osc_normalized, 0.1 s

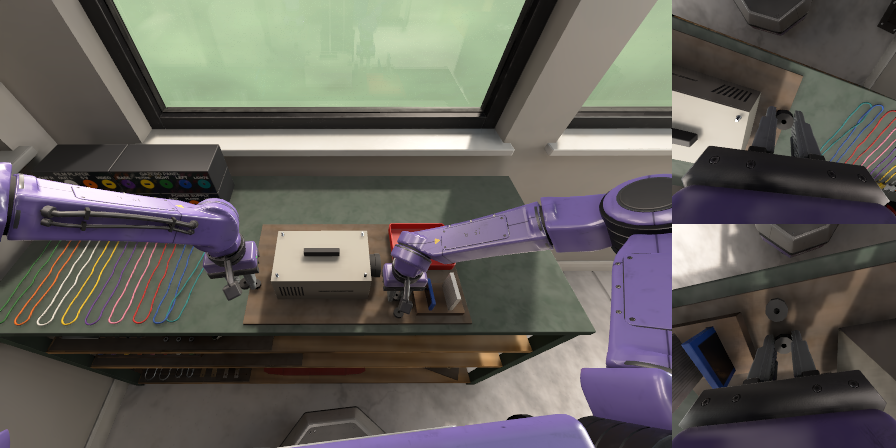R 426 -198 26, 0 0 -100, 10 100 0, 23. L 438 167 145, 0 0 -100, -4 100 0, 23. Base. Head -6 52. Camera 125 -8 726, 62 -6 -78, -10 -100 0

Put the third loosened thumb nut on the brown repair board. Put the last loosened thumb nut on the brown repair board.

[0.000, 0.000, 0.000, 0.000, 0.000, 0.000, 0.63, -0.005, 0.017, -0.091, 0.004, -0.001, -0.042, 0.63, 0.000, 0.000, 0.000, 0.000, 0.000]
